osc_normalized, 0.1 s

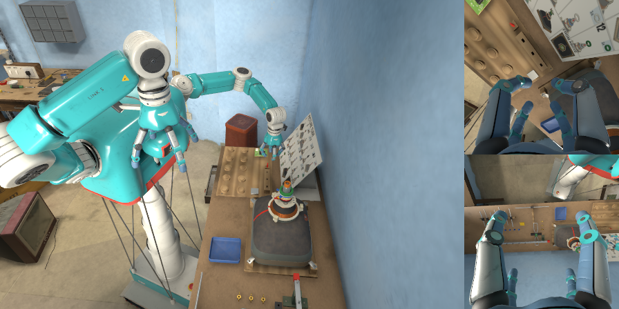R 365 -245 1418, 0 1 -100, 48 88 1, 126, tips 0 -73 123, 72 0 123, 0 72 123, -72 0 123. L 440 376 966, -1 0 -100, 88 47 -1, 45, tips 0 29 123, 29 0 123, 0 -29 123, -29 0 123. Base. Camera 706 -630 1806, -33 70 -63, 91 42 -1

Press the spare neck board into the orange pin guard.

[0.000, 0.000, 0.000, 0.000, 0.000, 0.000, -1.00, 0.000, 0.000, 0.000, 0.000, 0.000, 0.000, 0.000, 0.000, 0.000, 0.000, 0.000, 0.000, -0.079, 0.139, -0.086, 0.000, -0.002, 0.185, 0.30, 0.000, 0.000, 0.000, 0.000, 0.000, 0.000, 0.000, 0.000, 0.000, 0.000, 0.000, 0.000, 0.000, 0.000, 0.000]
